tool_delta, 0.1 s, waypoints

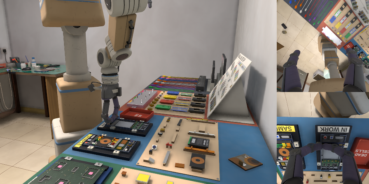R -99 314 755, 0 100 0, 34 0 94, 0, tips 0 -8 130, 0 7 131. L 29 -142 1275, 0 100 0, 42 0 -91, 126, tips 0 75 146, 0 -74 147. Base. Camera 1145, 0 26 97, 100 0 0

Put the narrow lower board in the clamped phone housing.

R501500503500500500501t500505497i500492495 L501500500500500500500 B500500500
